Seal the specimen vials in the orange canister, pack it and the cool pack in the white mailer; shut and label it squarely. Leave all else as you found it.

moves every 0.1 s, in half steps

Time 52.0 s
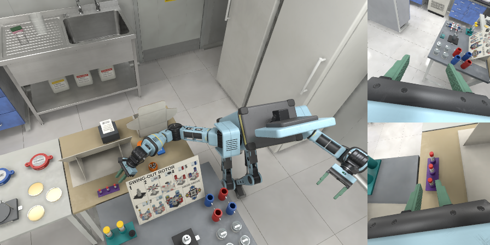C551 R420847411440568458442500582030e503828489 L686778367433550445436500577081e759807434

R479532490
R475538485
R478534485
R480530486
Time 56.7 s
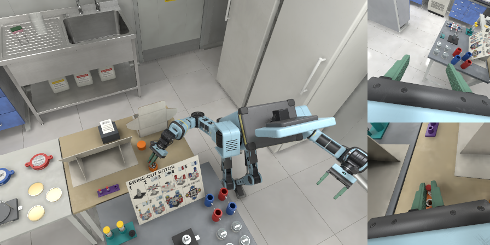C551 R464853443448568448429500571012e543839525 L686778367433550445436500577081e759807434

R500536500
R500522500
R501508501
hold
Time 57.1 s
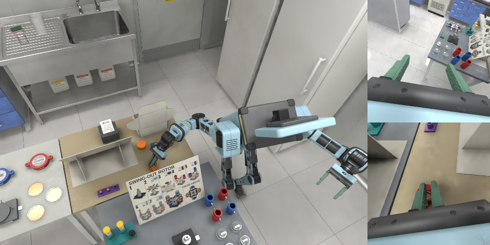C551 R464858443448568448429499571012e544841524 L686778367433550445436500577081e759807434

hold
R501506501501500499510
R500506500501500499505
R500498500
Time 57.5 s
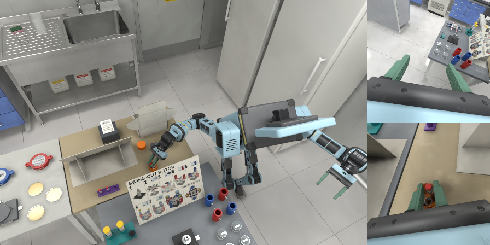C551 R464859443448568448429500571017e545841524 L686778367433550445436500577081e759807434

R506482506e500496503
R504466507500500500507
R480456491500502500500
R451454472500506500512
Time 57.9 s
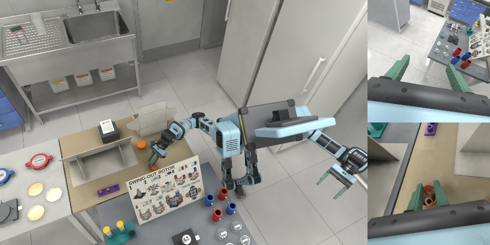C551 R464854444448568448429499571024e542839524 L686778367433550445436500577081e759807434

R429466455500508500500
R419480448499510501500
R417492443497510503500
R416500442497508506500
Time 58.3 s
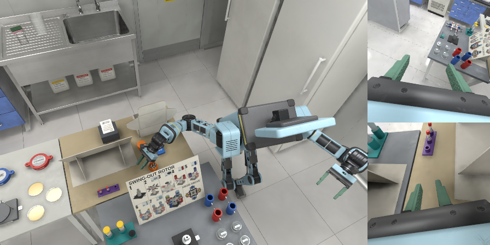C551 R447847432444567452434500575030e525836514 L686778367433550445436500577081e759807434

R416502442497508506500
R416504442499508504500
R416500442499506504500
R416500442497506503500
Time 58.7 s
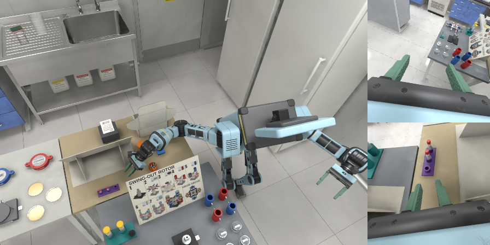C551 R429848420440565453438499579030e512834500 L686778367433550445436500577081e759807434

R417498443499506501500
R420496446500506500500
R434496455500506500500
R451498467499504501500
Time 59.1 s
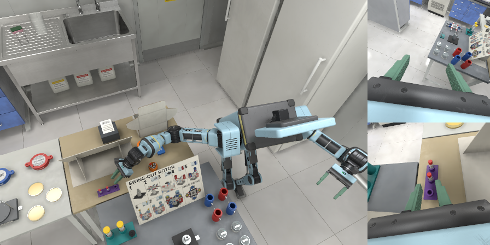C551 R414847409439565455441500581030e502828483 L686778367433550445436500577081e759807434

R473500484
hold
hold
hold
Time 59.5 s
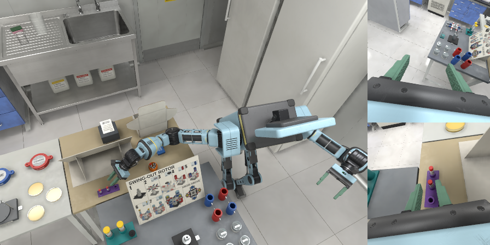C551 R409847406438564456442500581030e500827480 L686778367433550445436500577081e759807434

R490518496
R482534490
R479538487
R482532487
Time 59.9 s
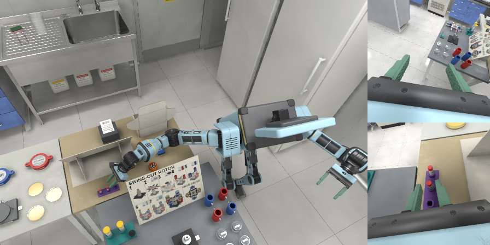C551 R406853404438564456442500581030e500828477 L686778367433550445436500577081e759807434

R482528487
R483526488
R489514491
R496506499
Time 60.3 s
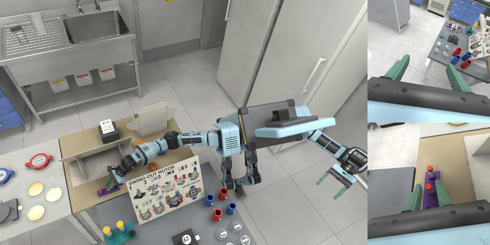C551 R403858402438564456442500581030e499828472 L686778367433550445436500577081e759807434

hold
R500500500500500500478
hold
hold
